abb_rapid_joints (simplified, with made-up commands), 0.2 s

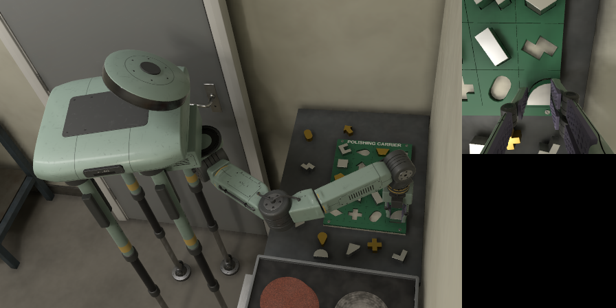R joints 56 101 -84 70 -82 99 -60, 803 -215 45, 0 0 -100, 97 -26 0, 32. Torso joints 601. Base. Camera 557 -1157 1578, -14 63 -76, 98 -2 -19
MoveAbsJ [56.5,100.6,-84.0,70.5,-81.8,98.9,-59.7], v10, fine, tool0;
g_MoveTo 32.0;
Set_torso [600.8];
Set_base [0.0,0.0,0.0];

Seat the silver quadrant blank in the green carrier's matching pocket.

MoveAbsJ [56.6,100.1,-84.2,70.8,-82.1,98.4,-59.6], v40, fine, tool0;
g_MoveTo 26.4;
Set_base [-0.1,-0.1,0.0];
